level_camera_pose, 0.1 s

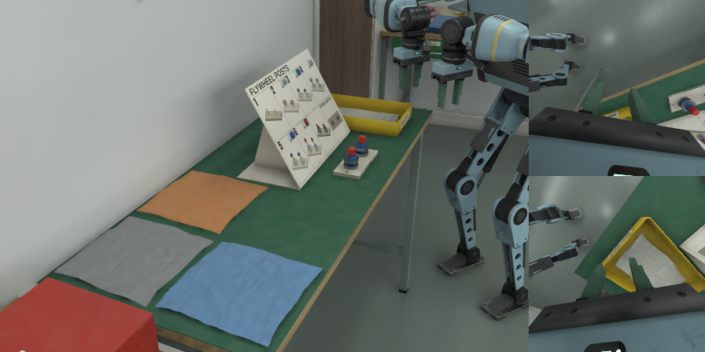R 440 577 1723, -1 100 0, -90 -1 -44, 43. L 515 577 1551, -1 100 0, -90 -1 -43, 43. Base. Camera 721, -2 46 89, 100 4 0
R610644681499600500410499456043 L629644638499600500410499457043 B500500500

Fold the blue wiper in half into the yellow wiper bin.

B510524489
